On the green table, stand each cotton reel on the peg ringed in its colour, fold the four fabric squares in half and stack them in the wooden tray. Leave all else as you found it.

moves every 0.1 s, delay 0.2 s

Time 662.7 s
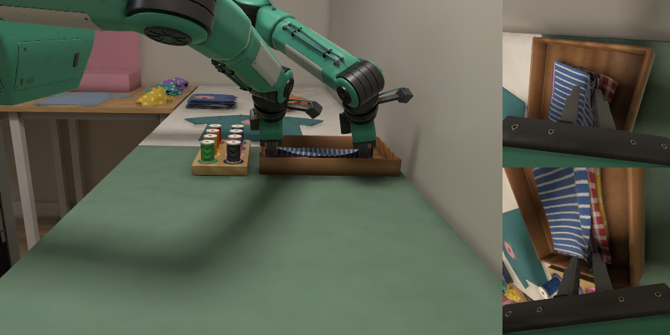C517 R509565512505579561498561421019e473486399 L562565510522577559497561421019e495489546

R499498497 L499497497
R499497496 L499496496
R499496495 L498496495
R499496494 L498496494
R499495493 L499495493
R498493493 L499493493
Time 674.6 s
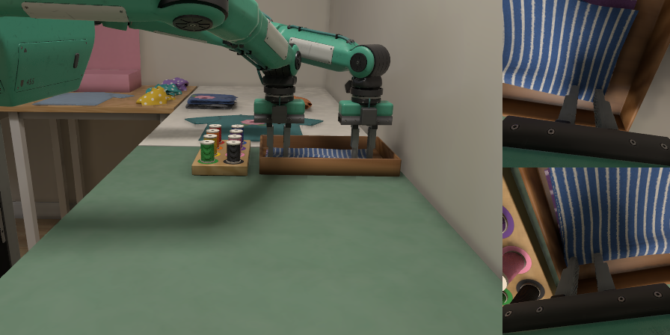C517 R512569508500600500600500497022e475482429 L560569506500600500600500498023e491499567

R498485500500500500503 L498489499
R498478499 L498486499
R499473499 L499484499
R498469498 L499480499
R496466494500500500508 L498478500500500500503
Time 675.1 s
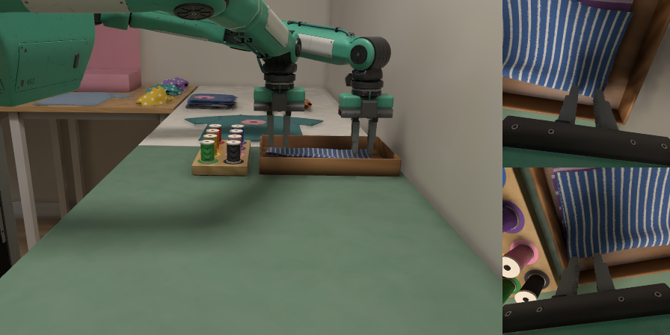C517 R512561508500600500600500497022e475478428 L560564505501600500600499497023e491497568

R491467483 L495475499
R487472473500501500508 L492473496500501500509
R484481465 L486474493500502500500
R482489461500502500509 L479477492500502501509e499489507
R481492460 L475480491
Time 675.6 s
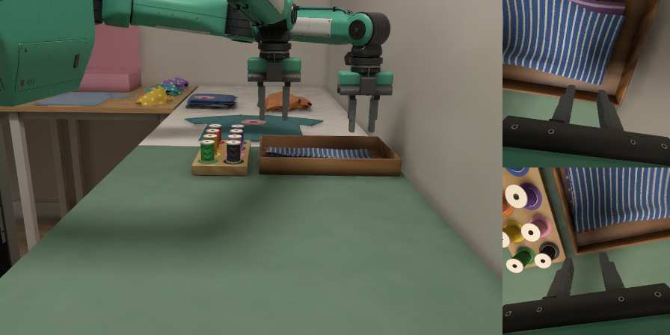C517 R508545500500600500600500496038e474467418 L558551505501600500600499496032e491492570

R481492460500501500509 L473484489500502500509
R481492460500502500500e490488462 L472486488500503500500
R482492460500502500508 L471487489500502501509
R481492459499501500500 L470488488500502501500
R481492459499502500509 L470490487500502500506
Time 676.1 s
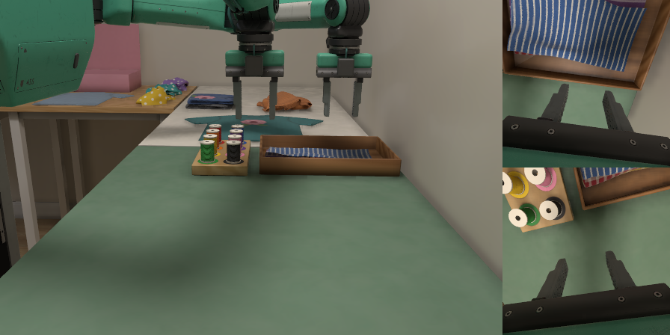C517 R498540478501600500600499493063e470460395 L544542500500600500600500492059e490488576

R483493459 L470492487
R484495458500501501508 L470494487500501501506
R486496458500502501500 L470496487500502501500e501497498
R488497457500502500507 L469498486500502500505
R488498457499502500500e476499465 L469498486
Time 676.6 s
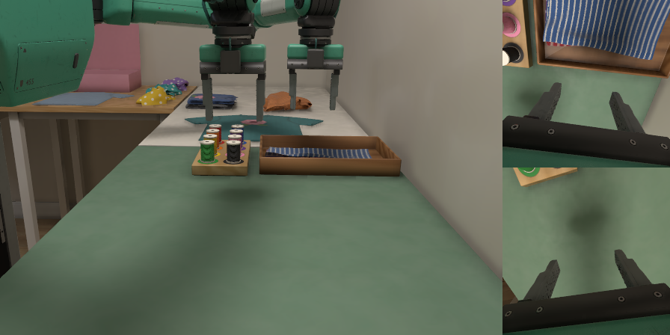C517 R489537455501600500600499490081e460456373 L528538493500600500599500490071e489487578

R489499457499502500508e474498467 L469498487500501501505
R489499458 L470498487
R489499459500501501506 L470499487500501500506
R490499461500502501500 L469498487
R491499464500502500505 L469498487500501500505
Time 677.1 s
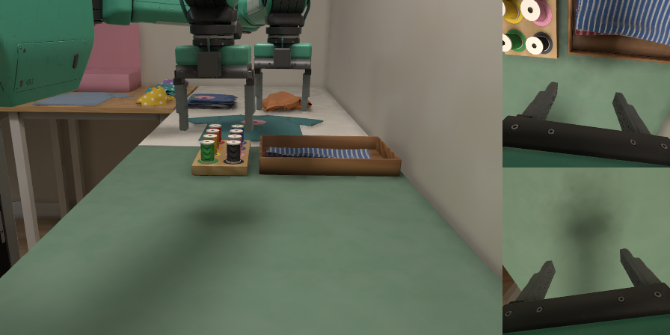C517 R482536432501600500599499487102e445455353 L511537486500600500599500487087e490487577

R492499469 L470498487
R493499474499501500503e480501485 L470498487500501501505
R494498480 L470498487
R495498485 L470498488500501500505
R497499490500501500500 L472498489500501500500
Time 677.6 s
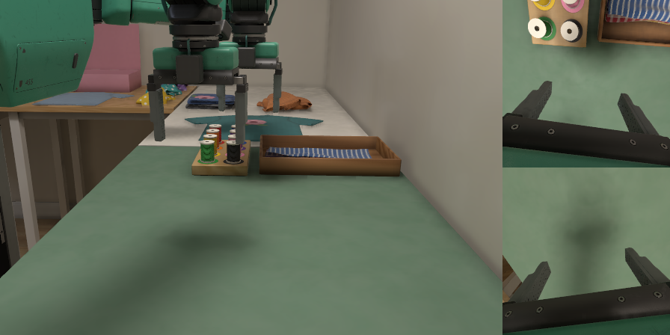C517 R478536414501600500599499484110e429458339 L494536479500600500599500486097e491488572

R498499495 L473499489500501500504e504497488
L476499490e503499486
R499499500 L479498491500501501500e503500489
L482499493e502502489
L484499495500501500503e502502492
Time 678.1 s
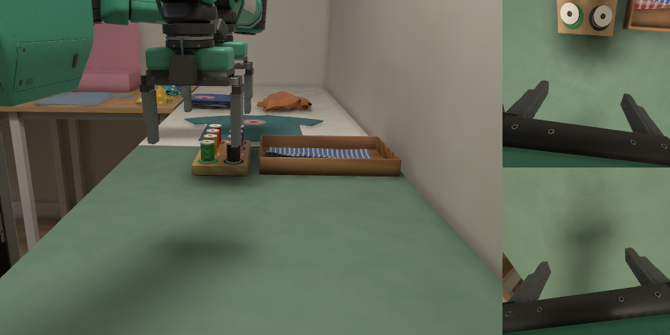C517 R477536410501600500599499484110e425458336 L479535472500600500599500484106e493488565

L488498496
L491499497
L493499498
L495500499
hold
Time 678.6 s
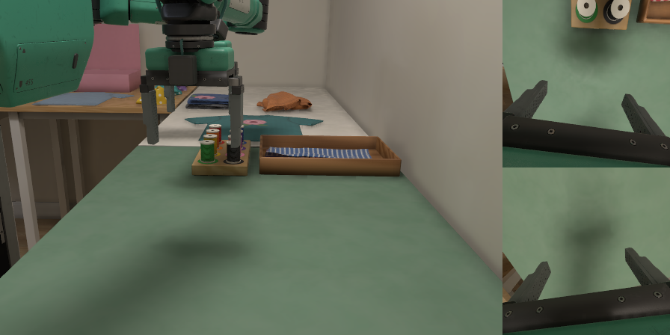C517 R477536409500600500599500484110e424459336 L473535469500600500599500483109e494488560

L499499501
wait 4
R499499502 L499500502
R499499503
hold
hold
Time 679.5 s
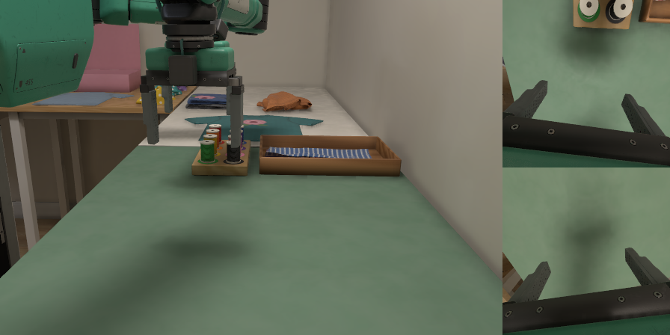C517 R477536410500600500599500484110e425459336 L472535469500600500599500483109e494488559

L500499501
hold
hold
hold
hold
hold
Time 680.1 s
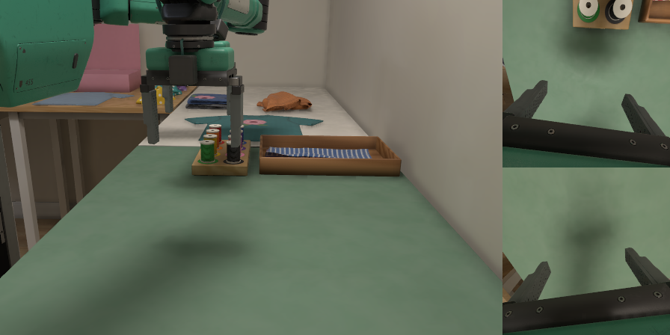C517 R477536410500600500599500484110e425459336 L472535470500600500599500483109e494488560

hold
hold
hold
hold
hold
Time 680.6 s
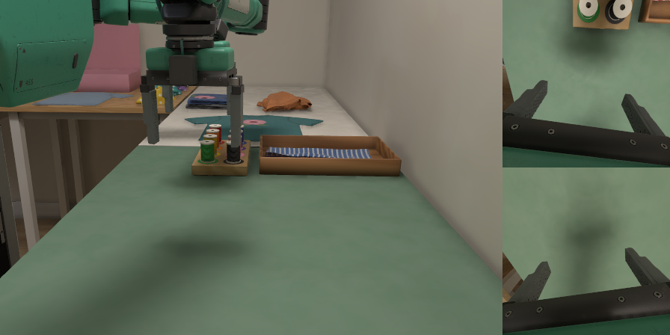C517 R477536410500600500599500484110e425459336 L472535470500600500599500483109e494488560

done
